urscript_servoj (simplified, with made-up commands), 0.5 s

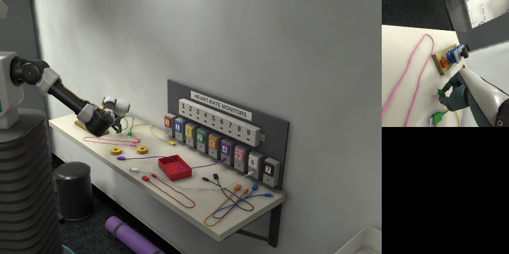R joints -11 51 104 69 -49 -67, 424 -404 894, 38 -20 -90, 47 88 0, 0, tips 15 35 124, 16 56 126, 7 45 63, -10 43 55, -22 42 51. Torso joints 445. Base. Camera -1590 -970 1829, 91 8 -41, 9 -100 1
servoj([-0.1847, 0.8862, 1.8222, 1.2033, -0.8465, -1.1752])
rq_move(254)
set_thumb([0.015, 0.035, 0.124])
set_index([0.016, 0.056, 0.126])
set_middle([0.007, 0.045, 0.063])
set_ring([-0.010, 0.043, 0.055])
set_little([-0.022, 0.042, 0.051])
set_torso([0.445])
set_base([0.000, 0.000, 0.0000])

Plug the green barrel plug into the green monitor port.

servoj([-0.2465, 0.7556, 1.9248, 0.7267, -0.8178, -0.6799])
rq_move(255)
set_thumb([0.018, 0.051, 0.119])
set_index([0.018, 0.041, 0.120])
set_middle([0.007, 0.044, 0.063])
set_little([-0.021, 0.041, 0.051])
set_base([0.000, 0.000, 0.0001])
